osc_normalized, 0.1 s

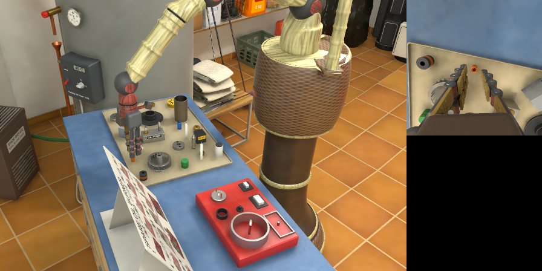R 736 243 62, 0 0 -100, 50 -87 0, 28. Base. Camera 685 1513 997, -14 -81 -57, -99 15 2

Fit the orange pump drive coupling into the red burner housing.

[0.000, 0.003, -0.025, -0.001, 0.001, 0.007, 0.57, 0.000, 0.000, 0.000]
